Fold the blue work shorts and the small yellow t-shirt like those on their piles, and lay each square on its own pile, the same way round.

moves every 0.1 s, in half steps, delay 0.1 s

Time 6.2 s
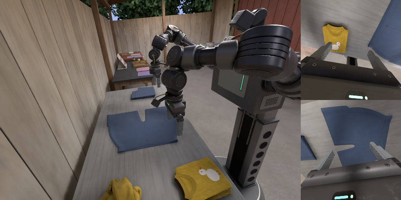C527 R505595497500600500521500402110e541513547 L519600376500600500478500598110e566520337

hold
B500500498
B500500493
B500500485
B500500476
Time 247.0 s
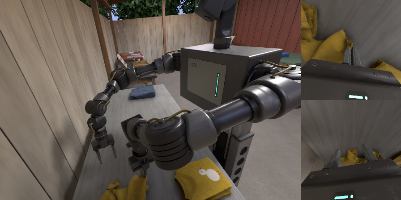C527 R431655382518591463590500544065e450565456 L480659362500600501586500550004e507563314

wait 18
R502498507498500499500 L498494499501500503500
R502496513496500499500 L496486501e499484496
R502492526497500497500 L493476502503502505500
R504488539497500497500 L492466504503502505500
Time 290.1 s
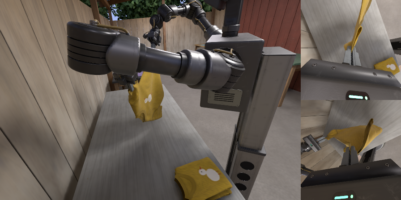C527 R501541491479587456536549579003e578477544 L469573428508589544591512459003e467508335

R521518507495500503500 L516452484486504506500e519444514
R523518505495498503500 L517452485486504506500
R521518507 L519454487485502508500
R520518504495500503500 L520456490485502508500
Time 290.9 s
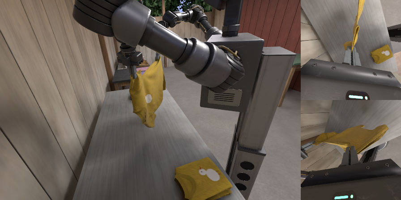C527 R509549492477584450534555576003e586485553 L476554422500597524587511453003e475488342

R515512500496500501500 L518468497486504506500e537446528
R513512500496500501500 L515472498485504508500e536450532
R509510499495500503500 L511476499485502508500e534452532
R507508498495500503500 L509482499486502506500e534458532
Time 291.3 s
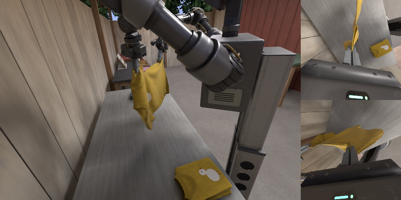C527 R512552492476582447534558574003e588488556 L480547422496599514585511449003e483476348

R504506499495500503500 L506488500486504506500e532464533
R503502499 L503492499487504507500e528470532
R502500501497500501500 L503496499492502504500e517482520
hold
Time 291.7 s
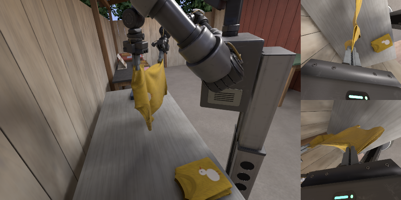C527 R513553492475580445533560573003e590491558 L481545422492600505584510447003e490468355

R499500497
hold
hold
hold
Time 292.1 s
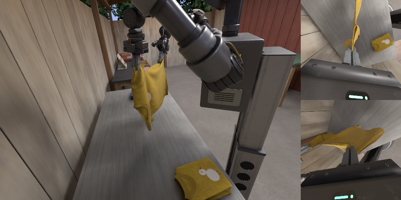C527 R513553492475579445533561572003e590491558 L481545422491600505584510447003e490467356

hold
hold
hold
hold
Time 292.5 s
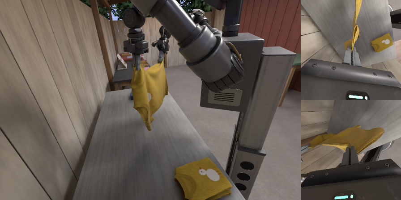C527 R513553492475579445533561572003e590491558 L481545422491600505584510447003e490467356

hold
hold
hold
hold
hold
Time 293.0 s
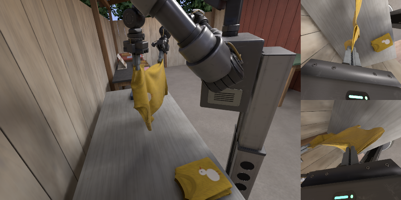C527 R513553492475579445533561572003e590491558 L481545422491600505584510447003e490467356

hold
hold
hold
hold
B493500500
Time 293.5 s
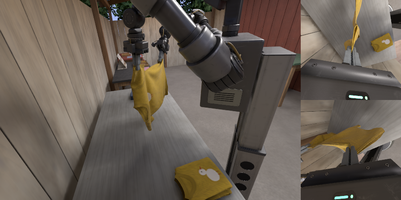C527 R513553492475579445533561572003e590491558 L481545422492600505584510447003e490467356

B481500500
B467500500
B456500500
B447500500
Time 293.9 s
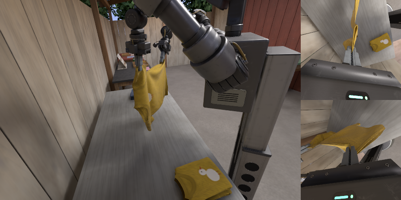C527 R517554490476579444533561572003e597491555 L485546419492600504584509447003e497467352

B440500500
B437500500
B437500500
B441500500
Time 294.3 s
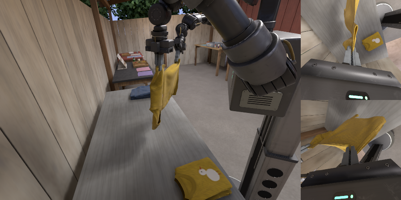C527 R542553479475579445533561572003e619491545 L510545408491600505584510447003e520467342

B445500500
B455500500
B466500500
B479500500
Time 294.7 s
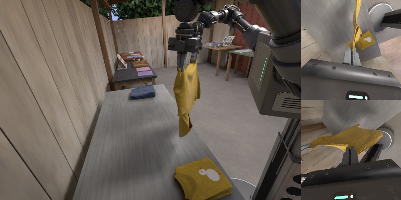C527 R564553469474579445533561573003e640491535 L532544398491599505584510447003e541467333

hold
hold
hold
hold
